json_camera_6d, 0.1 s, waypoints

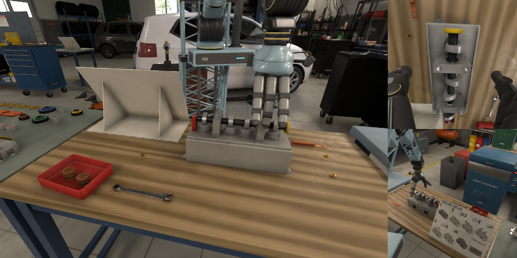R 210 -62 565, 0 89 46, -23 45 -86, 152, tips 0 -90 176, 30 125 157, 0 87 178, -30 122 160. Base. Camera 394, 0 -88 -47
{"arm": {"position": [0.210, -0.062, 0.565], "rotation": [0.973, 0.109, -0.205, -0.232, 0.446, -0.865], "gripper": 0.152, "thumb": [0.000, -0.090, 0.176], "index": [0.030, 0.125, 0.157], "middle": [0.000, 0.087, 0.178], "ring": [-0.030, 0.122, 0.160]}, "base": [0.000, 0.000, 0.000]}

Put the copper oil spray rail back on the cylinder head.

{"arm": {"position": [0.223, -0.075, 0.564], "rotation": [0.973, 0.114, -0.203, -0.233, 0.453, -0.861], "gripper": 0.124, "thumb": [0.000, -0.075, 0.176], "index": [0.030, 0.125, 0.156], "middle": [0.000, 0.071, 0.177], "ring": [-0.030, 0.124, 0.157]}, "base": [0.001, 0.000, 0.000]}
